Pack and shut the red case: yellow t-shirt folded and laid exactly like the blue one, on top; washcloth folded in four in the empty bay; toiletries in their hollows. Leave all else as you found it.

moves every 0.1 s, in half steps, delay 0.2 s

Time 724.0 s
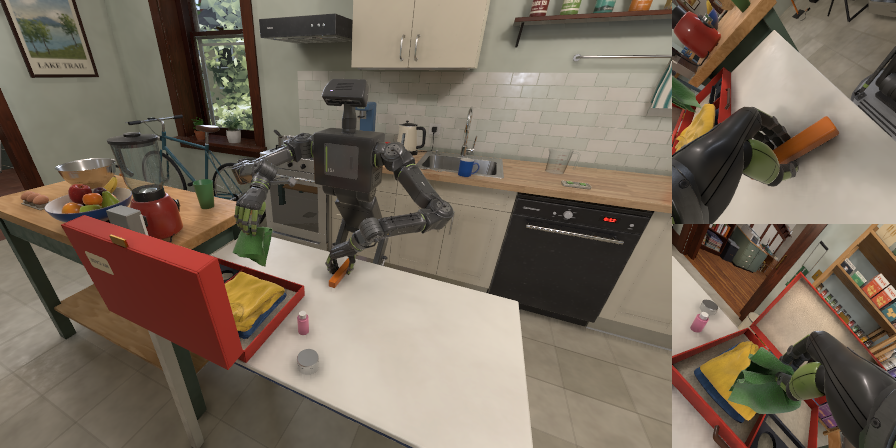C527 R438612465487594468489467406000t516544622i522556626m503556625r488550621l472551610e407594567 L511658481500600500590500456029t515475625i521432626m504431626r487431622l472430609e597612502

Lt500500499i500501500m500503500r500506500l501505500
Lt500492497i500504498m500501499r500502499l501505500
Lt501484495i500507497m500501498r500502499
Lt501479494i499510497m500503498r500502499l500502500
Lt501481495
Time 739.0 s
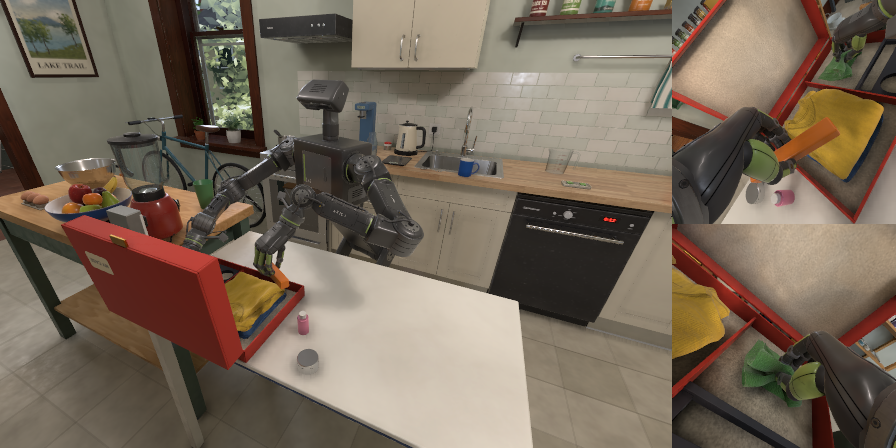C527 R380656448489596475466473410000t516544622i522556626m503556625r488550621l472551610e392613559 L459622433500600500582500558021t515472624i521436625m505435626r488435622l473439609e551598436

hold
R499504502507500499500
R500508500513500495500
R501508498514500493500
R500506500513500495500e501480477
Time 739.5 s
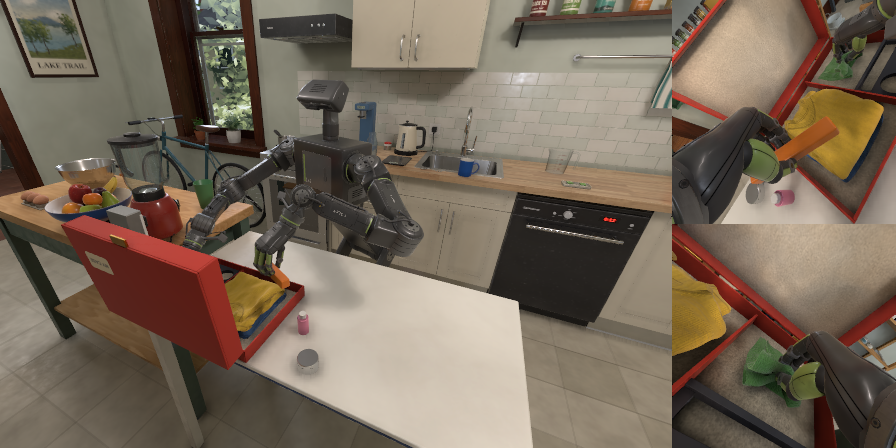C527 R380657449491597478465476409000t516544622i522556626m503556625r488550621l472551610e393612558 L459622433500600500582500558021t516472625i521436626m505435626r488436621l473439609e551598436

R499502502
R501500503503498499500
R501500503
hold
hold
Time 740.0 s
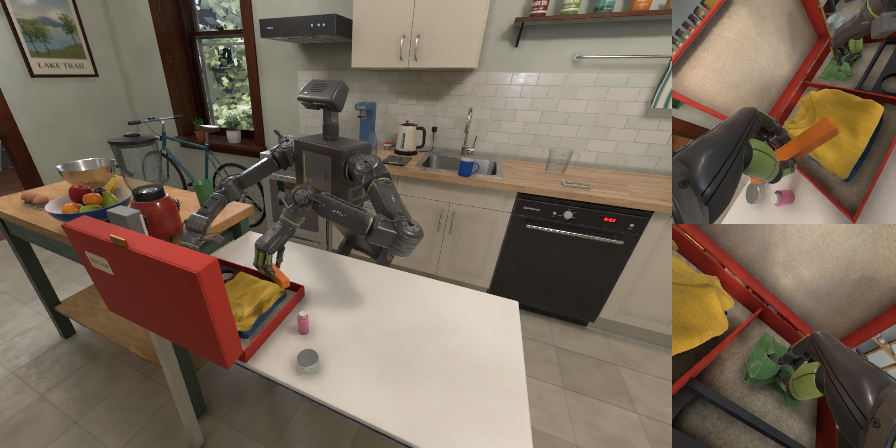C527 R380659448495599487465486407000t516544622i522556626m503556625r488550621l472551610e393609554 L459622433500600500582500558021t516472625i521436626m505435626r488436621l473439609e551598436

R501498503503500499500t505535479i497475488m502487494
R500498504508500497500t503523487i498484492m501494496r499505501l499506500
R502498505508500497500t500498499i499501498m501506499r499515501l499514501
R502498505508500497500t499479503i499514500m500515500r500520501l499519500
R501498507508500497500t499475503i498516500m500515500r501514500l501516499
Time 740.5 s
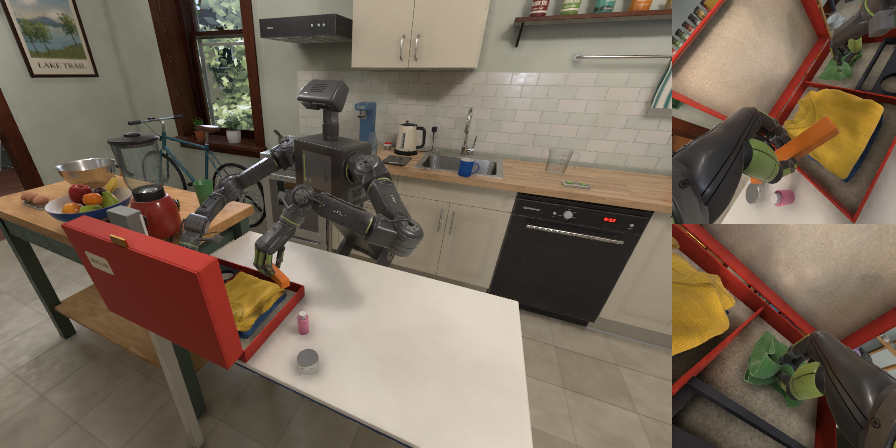C527 R380659449496599490465489407000t516545622i523557626m504557625r487553622l472554610e393608553 L459622433500600500582500558021t516472625i521436626m505435626r488436621l473439609e551598436

R501496507508500497500t499477503m500511501r500510499l501510499
R503496508508500497500t500491500i500505500m500504500r500505499l501506499
R504496506506500496500t500499500m500501500
R501496507505500498500i500499500m500499500l500501500
R501496507507500499500
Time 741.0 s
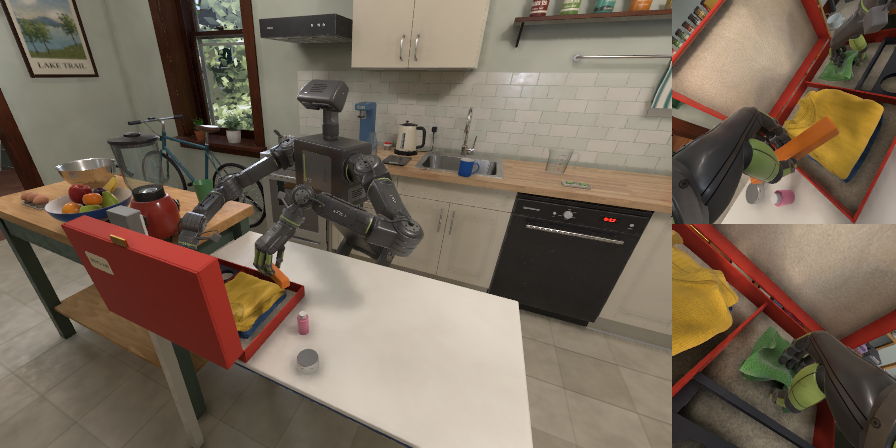C527 R381659450499600498465497406038t515520624i521573625m504573625r487572622l472574609e393606551 L459622433500600500582500558021t516472625i521436626m505435626r488436621l473439609e551598436

R501496507508500497500
R501496507508500497500
R501496507508500497500
R501496507508500497500
R502494505508500497500
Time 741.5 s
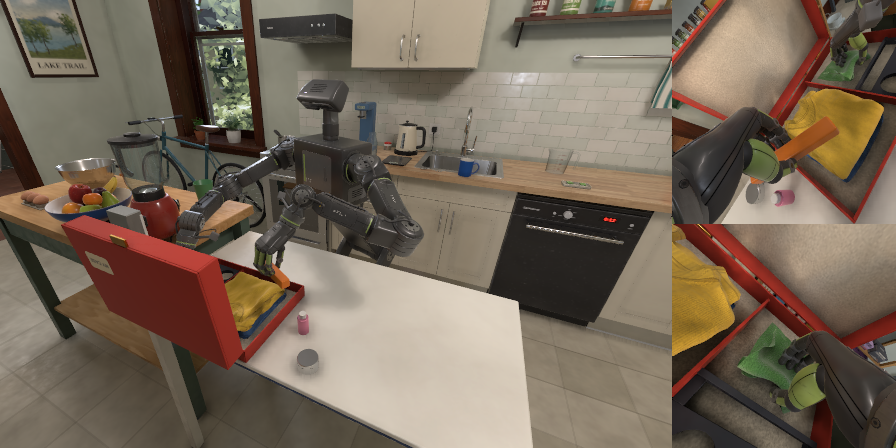C527 R381659452502600505465505407036t515521624i521572625m504572625r488573621l472575609e394605549 L459622433500600500582500558021t516472625i521436626m505435626r488436621l473439609e551598436

R501494503508500497500
R500496500506500496500
R500496500506500496500
hold
hold
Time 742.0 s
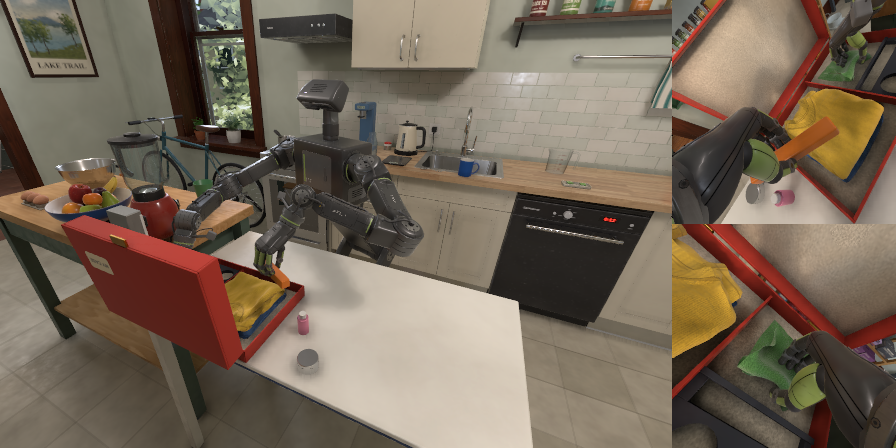C527 R381658452505599512465513407036t515521624i521572625m504572625r488573621l472575609e395603545 L459622433500600500582500558021t516472625i521436626m505435626r488436621l473439609e551598436

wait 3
R500498504
hold
R498498504
hold
hold
R501492503
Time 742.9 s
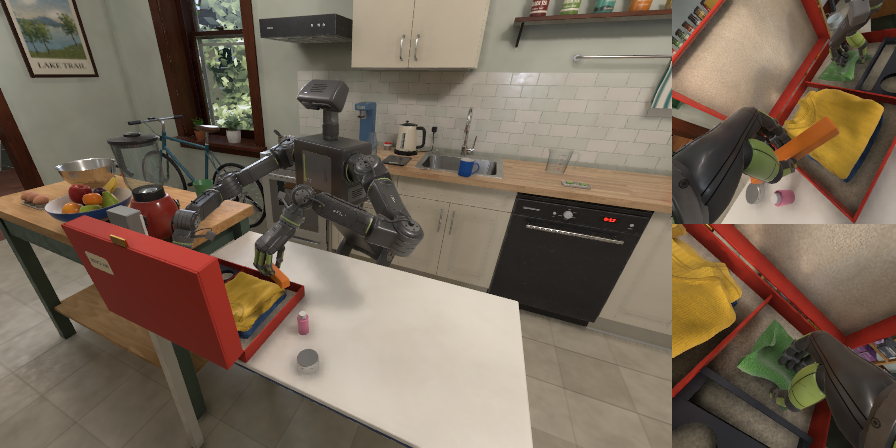C527 R381658452505599513465514407036t515521624i521572625m504572625r488573621l472575609e395602545 L459622433500600500582500558021t516472625i521436626m505435626r488436621l473439609e551598436

R501484503 Lt500483494m500504498r500502500
R501480503
R500482504
R500482504
R500482504
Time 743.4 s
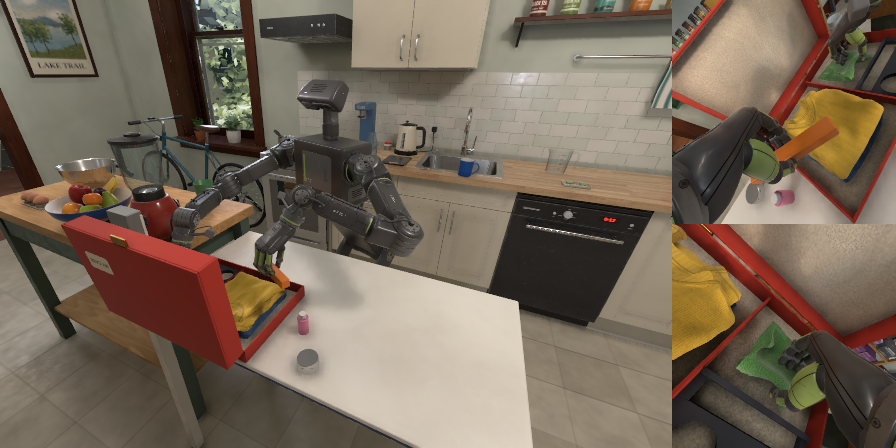C527 R381656452505599513465514407036t515521624i521572625m504572625r488573621l472575609e395601545 L459622433500600500582500558021t515472624i521436626m504435625r487436622l473439609e551598436

R502476505
R503470508
R502468510
R504468511
R502466510
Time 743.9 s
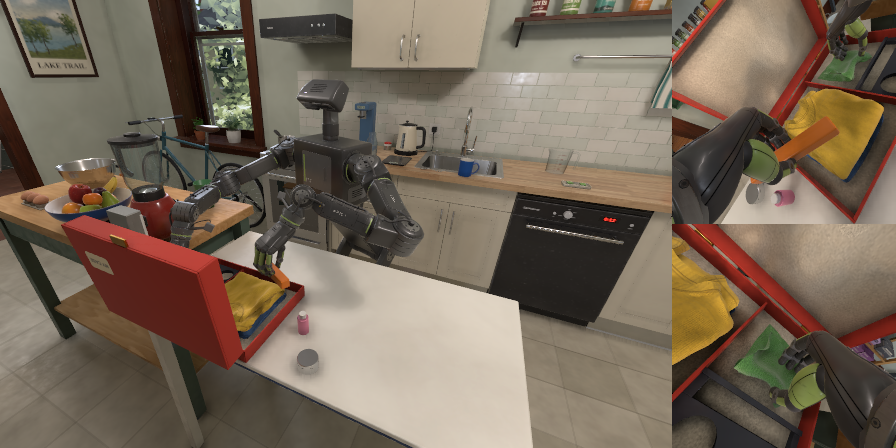C527 R381650453505599513465514407036t515521624i521572625m504572625r488573621l472575609e393599546 L459622433500600500582500558021t515472624i521436626m504435625r487436622l473439609e551598436

R502468510
R503480508
hold
hold
R499498502
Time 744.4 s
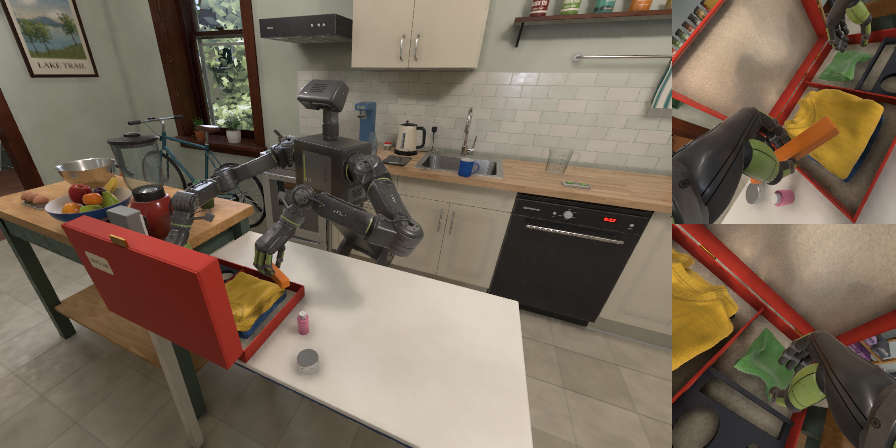C527 R382643455505599513465514407036t515521624i521572625m504572625r488573621l472575609e391597547 L459622433500600500582500558021t515472624i521436626m504435625r487436622l473439609e551598436

R499498502502500501500t500505500i500495500m500495500r500495500l500495500
R500504504507502499500
R499510506510504498500t500505500i500495500m500495500r500495500l500495500
R499514506512506497500t500504499m500499499r500497500l500497500
R497514507512506497500t501514496i500493498m500496499r500498500 Lt501483495m500503499r500503499
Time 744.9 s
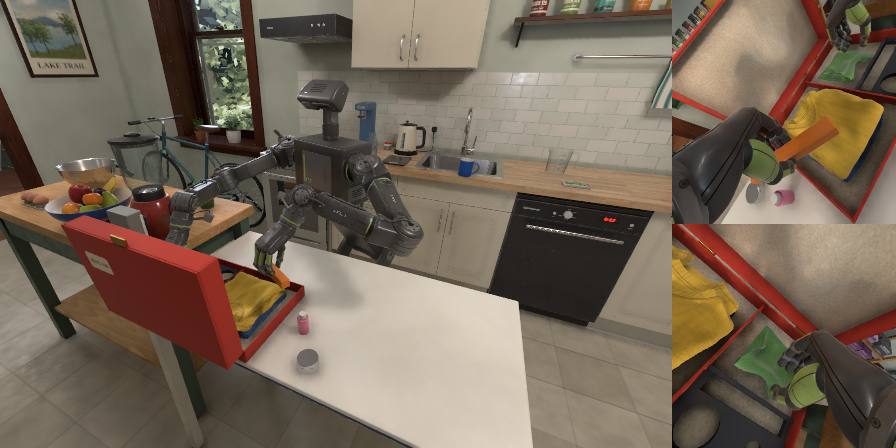C527 R382644455506599516464517408027t515525624i521568625m504568625r488569621l472570609e392596546 L459622433500600500582500558021t515472624i521436626m504435625r487436622l473439609e551598436

R499514508513506495500t500504499i500498499m500499500
R499514508513506495500t501510497i500494498m500497499
R499512508512506497500t499493502i500504501m500501501
R499512508512504499500t500501500i500500501m500499500
R499512506507502499500t500507498i500497499m500497499
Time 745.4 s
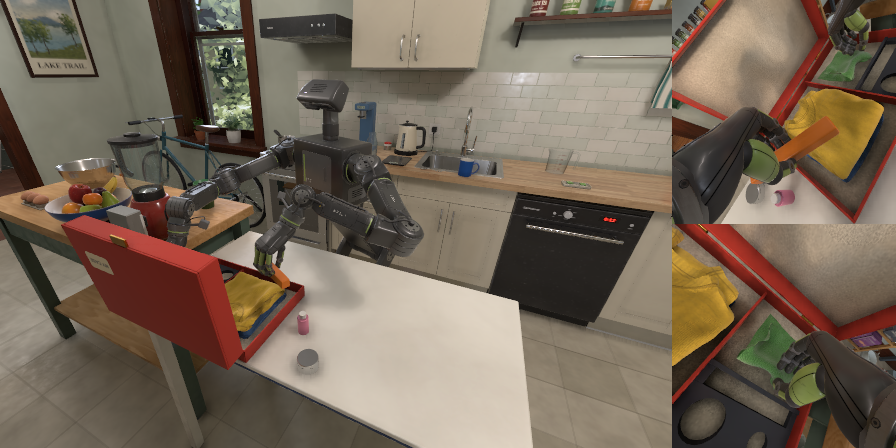C527 R381648457511595527460530413012t516536622i521561624m504564624r488566621l472568609e395595541 L459622433500600500582500558021t515472624i521436626m504435625r487436622l473439609e551598436

R498510505t500496501i500501500m500501500
R498510505i500503501m500502501
R499510506m500502501
R499510506
R498508505
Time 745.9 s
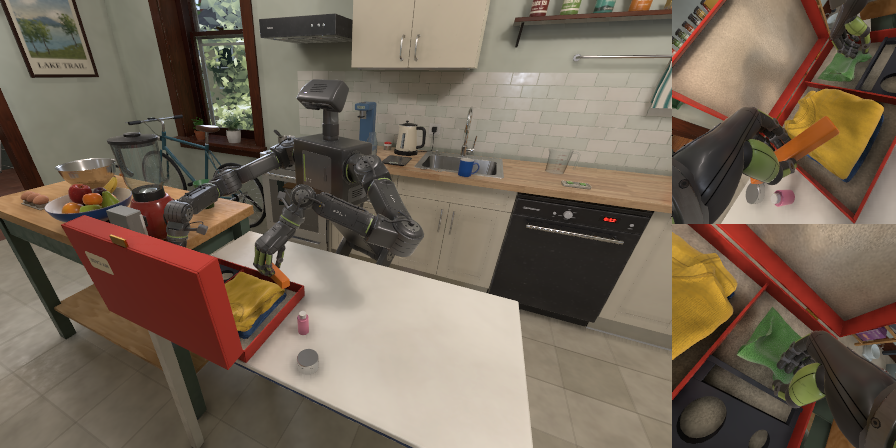C527 R381652458512594532459534415019t515531624i521565625m504565625r488566621l472568609e397596539 L459622433500600500582500558021t515472624i521436626m504435625r487436622l473439609e551598436

R498506505
R497506507
R495506507
R495504507
R495504507
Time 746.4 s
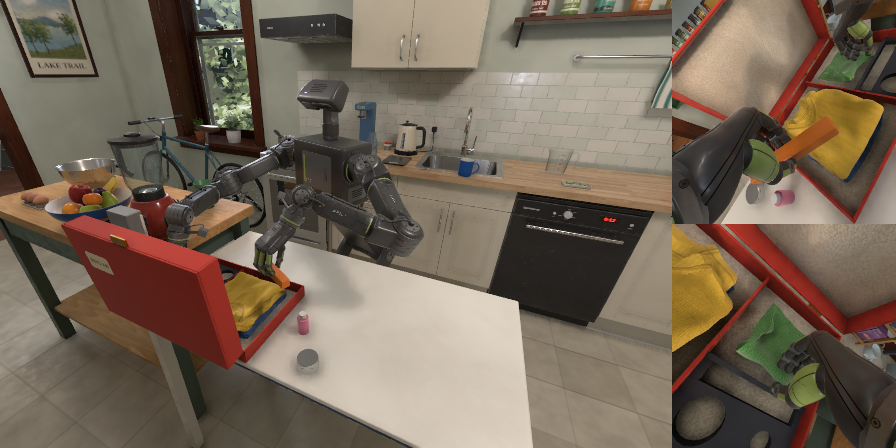C527 R380654459512594532459534415021t515529624i521565625m504565625r488566621l472568609e397597539 L459622433500600500582500558021t515472624i521436626m504435625r487436622l473439609e551598436

R494506508
R494506508
R496504509e496494500
R497504507e496492498
R495502507e500500500
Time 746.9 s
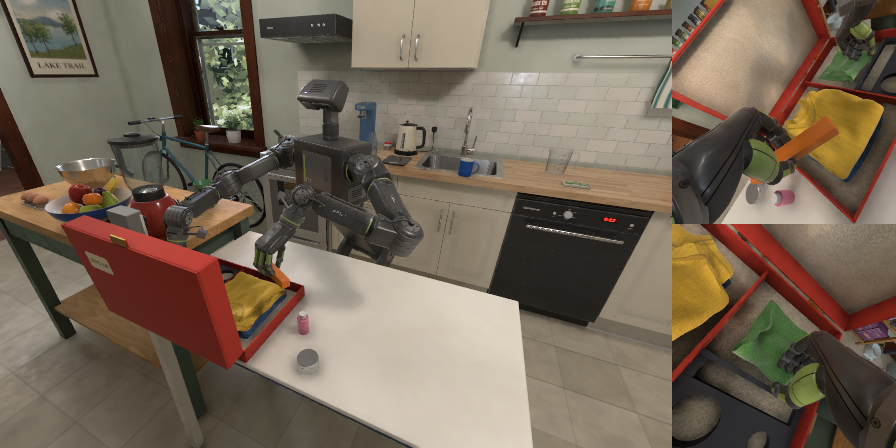C527 R379656460512594531459534415021t515529624i521565625m504565625r488566621l472568609e397598540 L459622433500600500582500558021t515472624i521436626m504435625r487436622l473439609e551598436

R495502507
R495502507
R496500505
hold
hold
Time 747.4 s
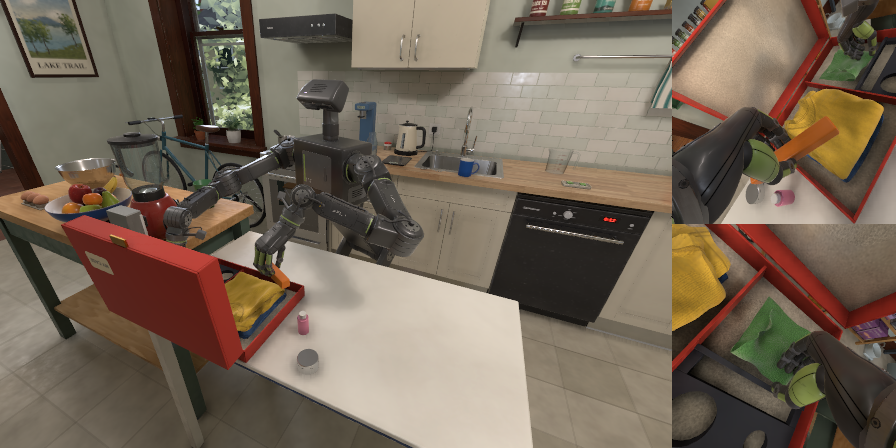C527 R377657461512594531459534415021t515529624i521565625m504565625r488566621l472568609e396598541 L459622433500600500582500558021t515472624i521436626m504435625r487436622l473439609e551598436

hold
R501490503
R501484503
R500480504
R500480504
R501480503
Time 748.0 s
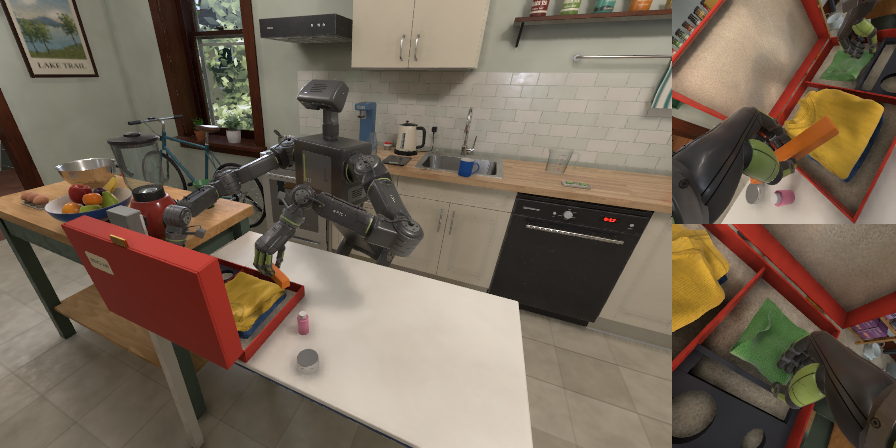C527 R377656461512594532459534415021t515529624i521565625m504565625r488566621l472568609e396597541 L459622433500600500582500558021t515472624i521436626m504435625r487436622l473439609e551598436

R501480503
R502472505
R504464506
R504460506
R504460506
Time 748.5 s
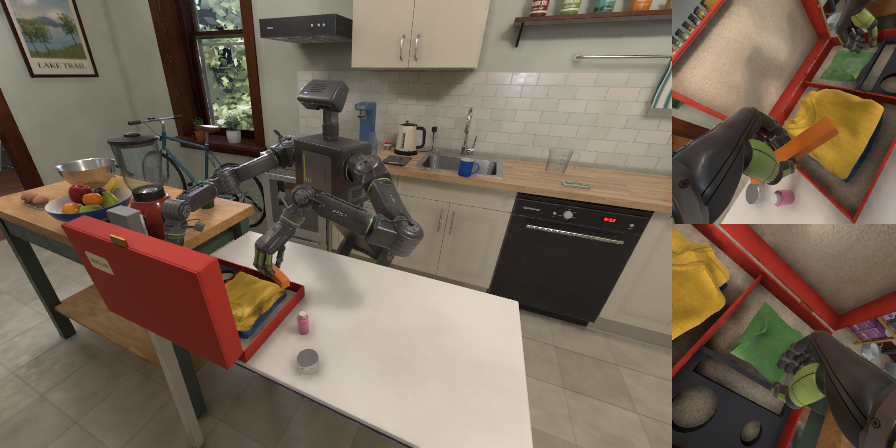C527 R378650461512594531459534415021t515529624i521565625m504565625r488566621l472568609e395595542 L459622433500600500582500558021t515472624i521436626m504435625r487436622l473439609e551598436

R504460506
R504462506
R502474505
hold
R501498503
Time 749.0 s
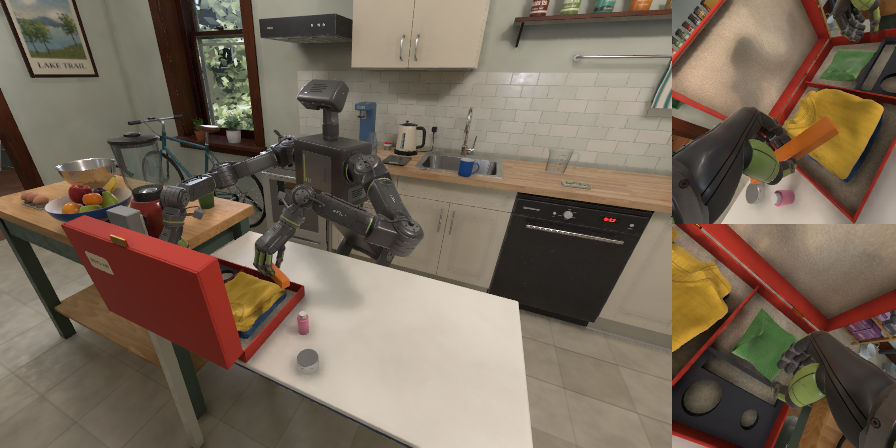C527 R378640462512594531459534415021t515529624i521565625m504565625r488566621l472568609e393591543 L459622433500600500582500558021t515472624i521436626m504435625r487436622l473439609e551598436

hold
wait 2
R503472503497500503500 L495498507500498500500t500484496r501504499
R504446502492502503500 L489498510
R504434500489502504500 L485498513500496500500
R506434501489502504500 L485500513
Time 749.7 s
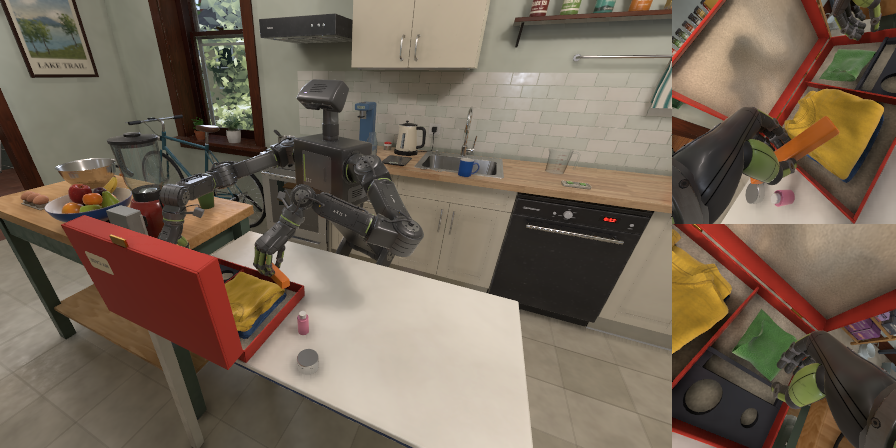C527 R379638462512594531458533415021t515529624i521565625m504565625r488566621l472568609e392590543 L458622433500600500581500558021t515472624i521436626m504435625r487436622l473439609e550598436

R505436502489502504500e489472510 L485500513500496500500
R505436502489502504500 L486500511500496500500
R506436501491500505500 L486498511500496500500
R504436500492500503500 L486498511498496499500
R504436500490502502500 L488500512498496499500
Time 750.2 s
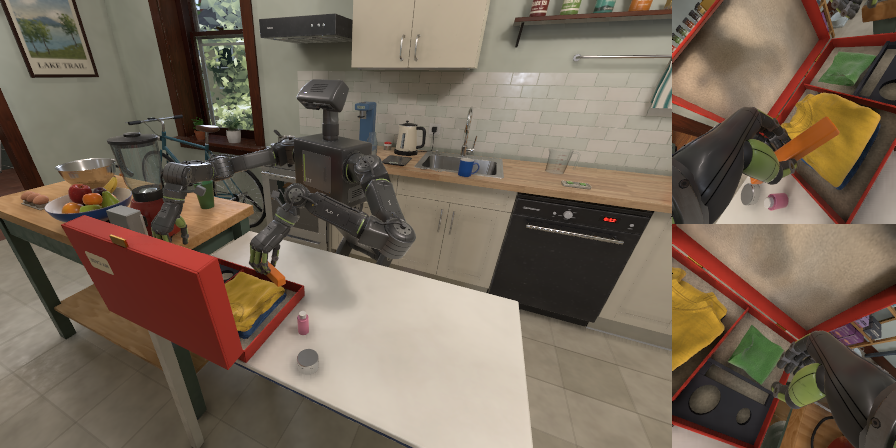C527 R380621461508597521455522413021t515529624i521565625m504565625r488566621l472568609e389583547 L455623435500600500579500561021t515472625i521436625m504436625r488437622l473439609e545600436

R505436502489502504500 L487500514500496500500
R505436502489502504500 L488498512500496500500
R505436502489502504500 L485498513500496500500
R505440502491500505500 L476502516500496500500
R505442504491500505500 L467504521500494500500
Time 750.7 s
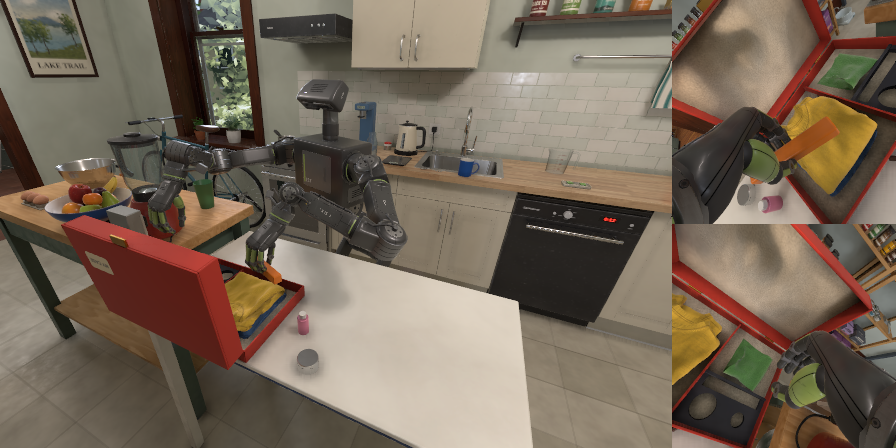C527 R381604460505599512454513412021t515529624i521565625m504565625r488566621l472568609e388577548 L451623438500600500577500564021t515472625i521436625m504436625r488437622l473439609e540601435

R504444506490502502500e498472505 L464506523500492500500
R504444506490502502500 L464504523500492500500
R504442506491502505500 L464504523500492500500
R506442507491502505500 L466504522499492502500
R506442507489502504500 L466504522499494502500
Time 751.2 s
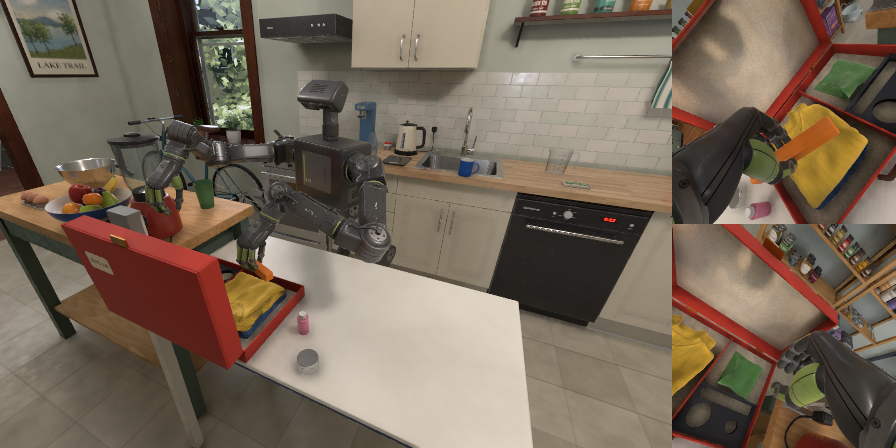C527 R382589460502600503452503412021t515529624i521565625m504565625r488566621l472568609e387570549 L442625443500600500573500568021t515472625i521436625m504436625r488437622l473439609e528604436

R505444504489502504500 L464504522500494500500
R505444504489502504500 L464504522500492500500
R504448506492502503500 L464506522498492499500
R504464506 L461508524500492500500
R503484503 L456510525500492500500e451498518
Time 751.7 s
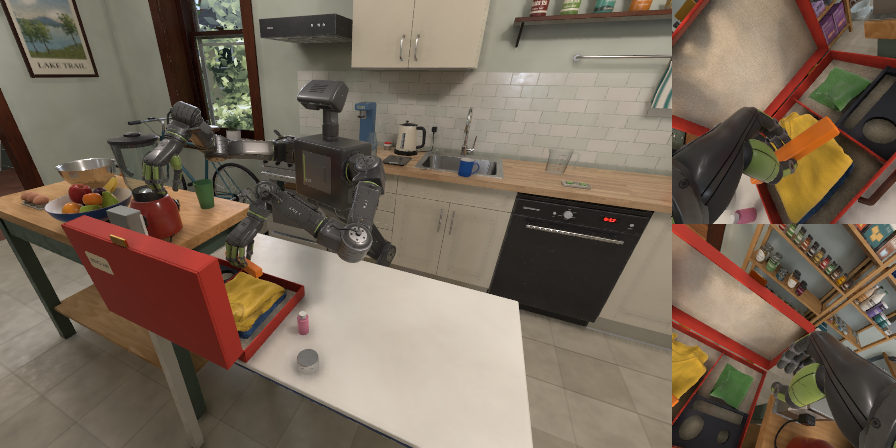C527 R382575460498600495451494413021t515529624i521565625m504565625r488566621l472568609e387564550 L433626447500600500569500573021t515472625i521436625m504436625r488437622l473439609e516606439

L456512525500492500500
R502496501 L455512524499492502500
R502496501 L456512525499492502500
R504494502 L456510525500494500500
R504494502 L457510523500492500500
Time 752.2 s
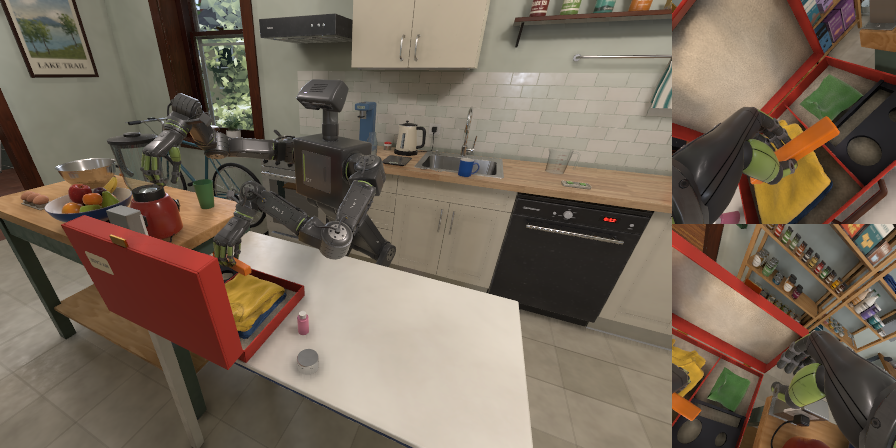C527 R383569460497600492450492414021t515529624i521565625m504565625r488566621l472568609e388562550 L421630454500600500562500578021t515472625i521436625m504436625r488437622l473439609e503606444

L457512523499492502500
R501496503 L456512525499492502500
R501494503 L456512525500492500500
L456512525500492500500
R504496502 L457512523499492502500
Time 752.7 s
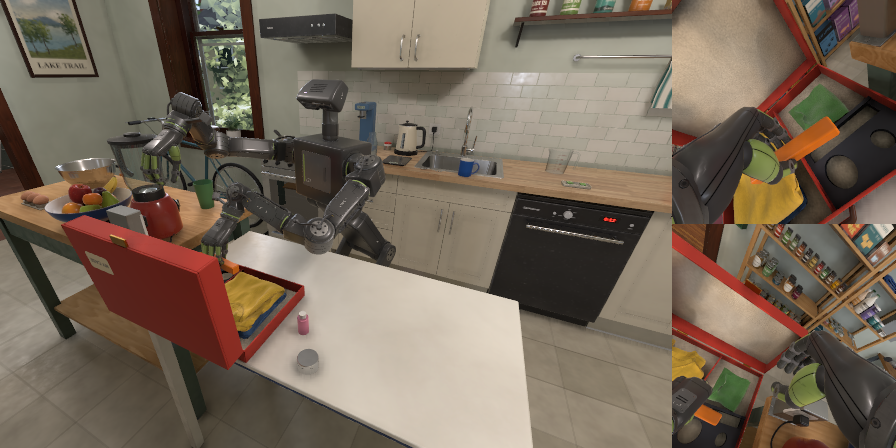C527 R383568460497600492450492414021t515529624i521565625m504565625r488566621l472568609e388562550 L408634460500600500556500583021t515472625i521436625m504436625r488437622l473439609e491607452

R504496500 L457512523499492502500t501483495i500510497r500503499
R504494500 L457512523500492500500e458486536
L457512523500492500500e457474534
R502494501 L462512523499492502500e463472530
L477514514e479482517
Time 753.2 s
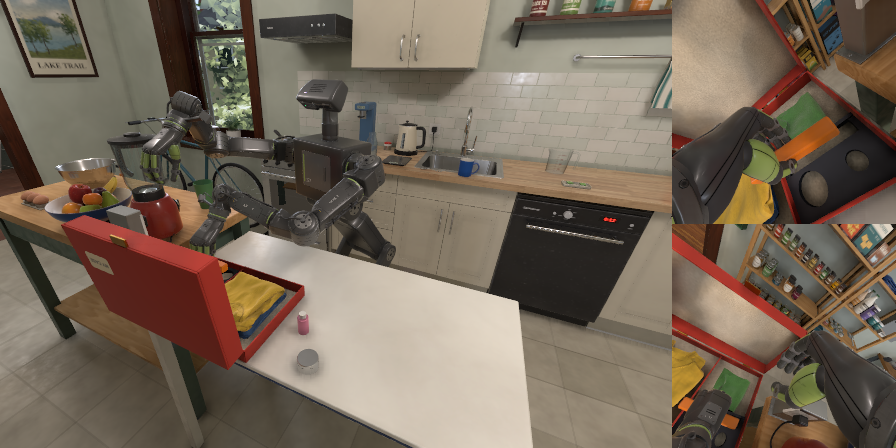C527 R383567460497600492450492414021t515529624i521565625m504565625r488566621l472568609e388561550 L395638466500600500550500587021t515472625i522436626m504436625r487437622l473439609e479605462

R504498502 L494518504e493494506
L503518499e498498499
L504520500e501500498
L504520500
L504520502e501498498
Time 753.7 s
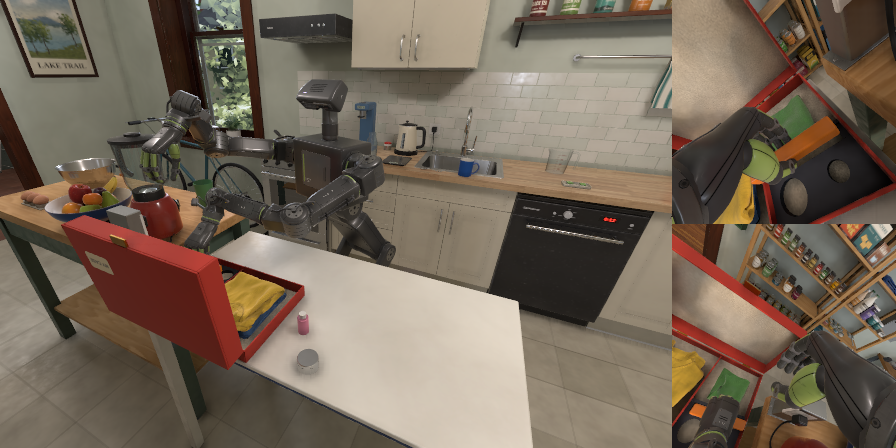C527 R382567460497600492450492414021t515529624i521565625m504565625r488566621l472568609e388561550 L389643469500600500546500589021t516472625i522436626m504436625r487437622l473439609e474601466

L502520501e498494499
L503518499e498496499
hold
L504502500
hold
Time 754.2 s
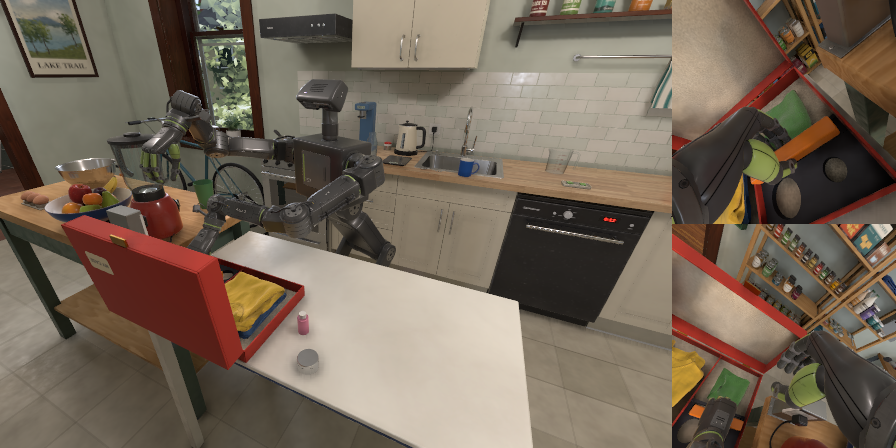C527 R382567460497600492450492414021t515529624i521565625m504565625r488566621l472568609e388561550 L389649469500600500546501589021t516472625i522436626m504436625r487437622l473439609e474601465

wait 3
R505498498
L505498498
R505496498
R504496500
L502496501
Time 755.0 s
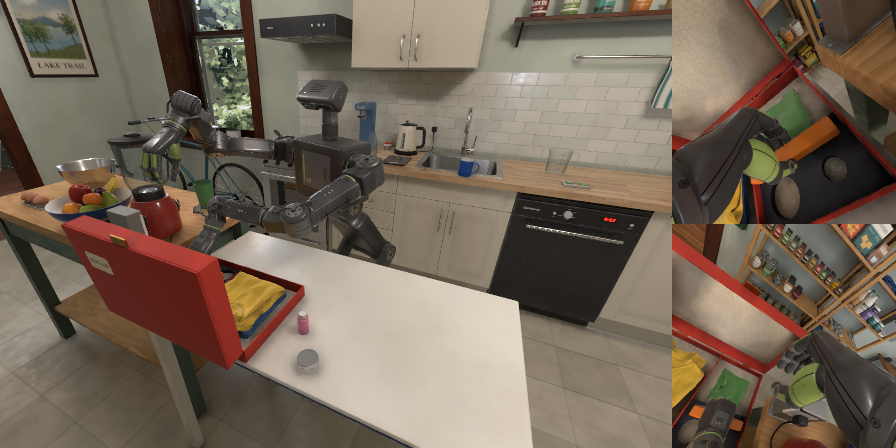C527 R383567460497600492450492414021t515529624i521565625m504565625r488566621l472568609e388561549 L390649469500600500546500589021t516472625i522436626m504436625r487437622l473439609e475601465

R504498502
hold
L501500498
L500502496e496488498
L499502493e492482499
L500500491500498500500e496488500
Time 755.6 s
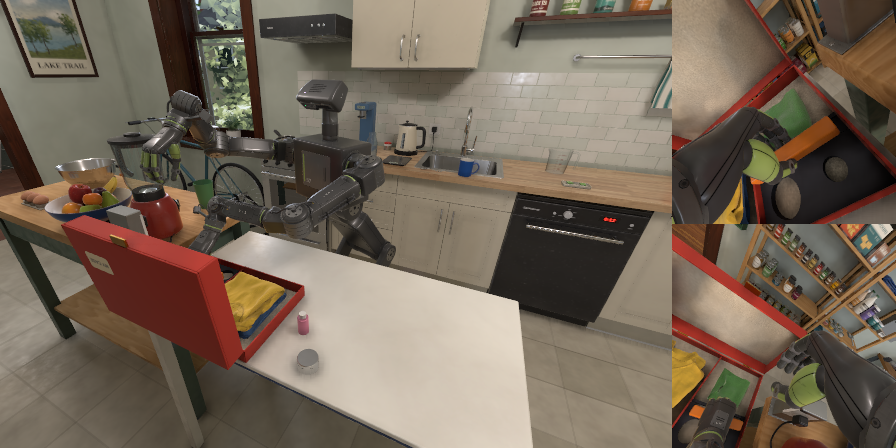C527 R383567460497600492450492414021t515529624i521565625m504565625r488566621l472568609e389561549 L390650468500600500546500589021t516472625i522436626m504436625r487437622l473439609e475601465

L502502496
L502504501
L504504502
L504502502
hold
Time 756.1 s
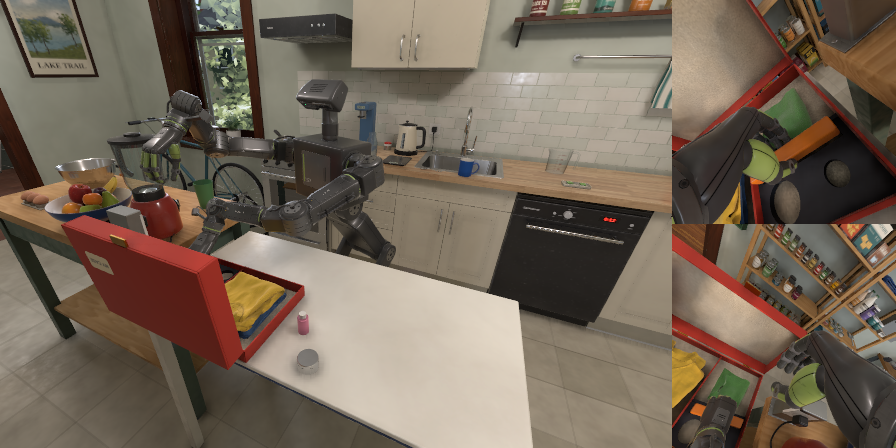C527 R383567460497600492450492414021t515529624i521565625m504565625r488566621l472568609e389561549 L389651467500600500546500589021t516472625i522436626m504436625r487437622l473439609e474599465

L503498499
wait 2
L503498499
L501498498
L502500496
hold
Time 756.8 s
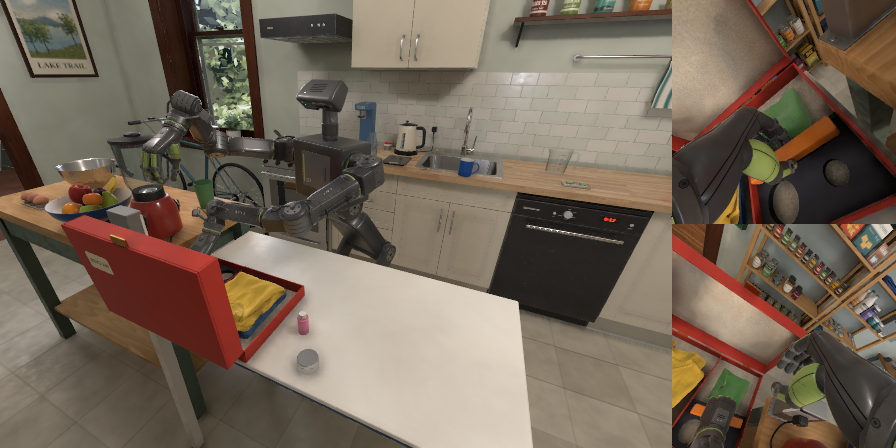C527 R383567460497600492450492414021t515529624i521565625m504565625r488566621l472568609e389561549 L389652467500600500546500589021t516472625i522436626m504436625r487437622l473439609e474599465

L503502499
L503502499
L502502501
L502502501
L504504502
